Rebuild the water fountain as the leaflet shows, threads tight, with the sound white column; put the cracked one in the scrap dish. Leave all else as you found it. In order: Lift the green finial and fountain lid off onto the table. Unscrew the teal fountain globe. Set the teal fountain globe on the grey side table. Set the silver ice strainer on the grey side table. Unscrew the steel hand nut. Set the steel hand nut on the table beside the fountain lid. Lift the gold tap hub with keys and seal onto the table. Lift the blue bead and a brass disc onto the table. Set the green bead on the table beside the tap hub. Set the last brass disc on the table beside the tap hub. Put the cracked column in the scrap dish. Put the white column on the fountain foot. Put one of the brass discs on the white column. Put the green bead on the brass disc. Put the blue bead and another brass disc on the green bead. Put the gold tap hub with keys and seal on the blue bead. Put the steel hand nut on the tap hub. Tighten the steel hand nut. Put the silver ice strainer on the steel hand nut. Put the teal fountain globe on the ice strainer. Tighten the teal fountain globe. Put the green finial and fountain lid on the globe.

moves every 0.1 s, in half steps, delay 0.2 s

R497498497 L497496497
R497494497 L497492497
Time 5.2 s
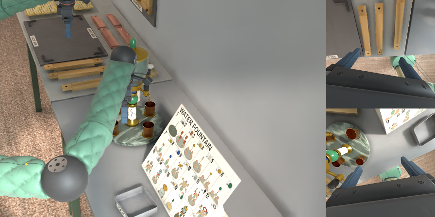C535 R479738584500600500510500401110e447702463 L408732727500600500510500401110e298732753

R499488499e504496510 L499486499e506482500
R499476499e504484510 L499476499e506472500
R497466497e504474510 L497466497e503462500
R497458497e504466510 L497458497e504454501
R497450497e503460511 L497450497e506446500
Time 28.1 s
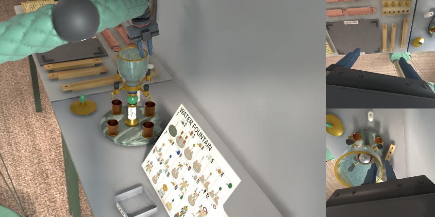C535 R497709637515599506593484532022e450618518 L416676766500600500511500401110e305675791

hold
R497498497500500500500
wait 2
R493498507500476500500
R487498518500450500500
R477498528500422500500
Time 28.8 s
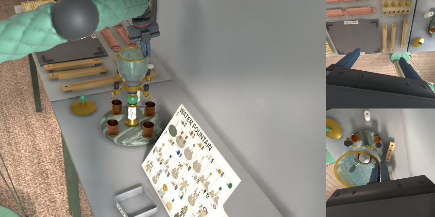C535 R497709637516599505595483527005e450617518 L416676766500600500511500401110e305675791

R466498533500398500500e522552509
R454498530500388500500e523556506
R449498522500386500500e523560503
R446498511500388500500e521560502
R443498499500388500500e520560500
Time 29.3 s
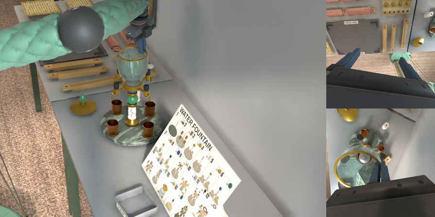C535 R491709645509599514551484584005e454626516 L416676766500600500511500401110e305675791

R444498488501386501500e517556497
R447498477500388503500
R451498467499388501500
R460498458499388501500
R468498450499386501500
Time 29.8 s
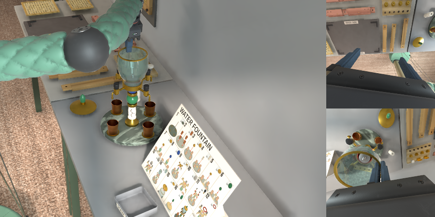C535 R479709646494599516463483591005e457638513 L416676766500600500511500401110e305675791

R477498444499386501500e507536496
R490498443499388501500e504524496
R501498443500390500500e504522499
R511498445500392500500e504524496
R521498449500392500500e504524499
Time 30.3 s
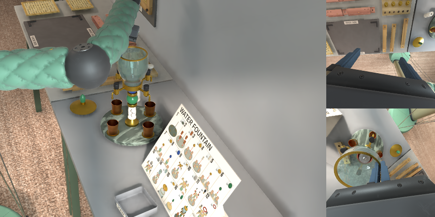C535 R470708633484599501401484503005e458646507 L416676766500600500511500401110e305675791

R529498455500394500500e503516500
R536498462499396499500
R543498470499394499500 L497496497
R547498479500394500500
R548498489500394500500e504506513
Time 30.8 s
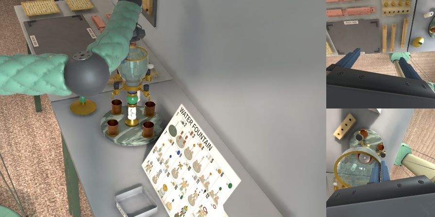C535 R476708621490599487445484418005e458650504 L416676766500600500511500401110e305675791

R550498499501394499500
R548498509501396499500
R544498519501396499500
R536498523501404499500
R524498522501426499500
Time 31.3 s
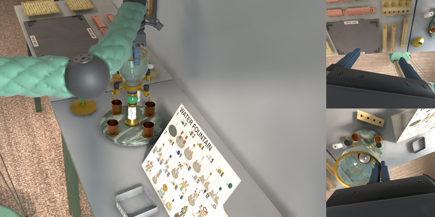C535 R488708620504599484528484405005e458652504 L416676766500600500511500401110e305675791

R512496516501452499500
R504492507501478499500
R500492500501494499500
R497492497
hold
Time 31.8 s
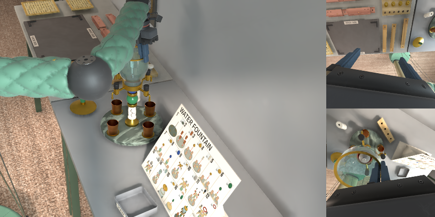C535 R496708625513599490581484444005e459654506 L416676766500600500511500401110e305675791

hold
hold
R499482499
R499464499
R499440501500502500500e498470518
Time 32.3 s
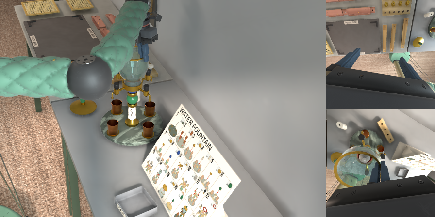C535 R496707625514599491582483445005e459653506 L416676766500600500511500401110e305675791

R501426504500508500500
R517434520500528500500
R532458536500548500500
R542480546500558500500
R545496546500562500500
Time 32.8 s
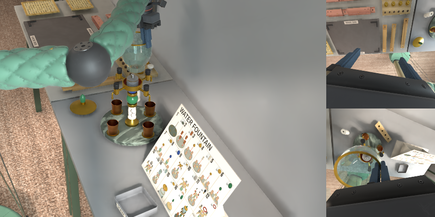C535 R498693628512599489573483434005e458646510 L416675766500600500511500401110e305676791

R543510544500562500500
R542520546501562499500
R535542542501558499500
R533566537501554499500
R529588530501542499500
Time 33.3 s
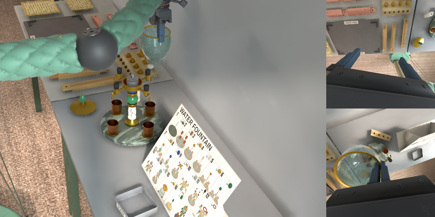C535 R511696641504599484526483405005e461646530 L416676766500600500511500401110e305675791

R524600524501532499500
R517604520501528499500
R514604517500526500500
R512604516501524501500e502566557
R514604517501522499500e498562555
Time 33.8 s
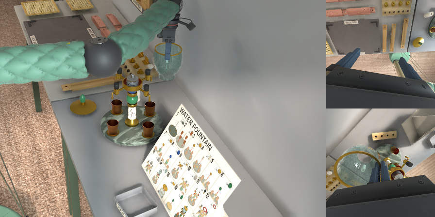C535 R518718649499599483494483402005e463659542 L416676766500600500511500401110e305675791

R514602517501522499500
R512602516501522499500
R511594511501518499500
R506586509501512499500
R503564503501508499500
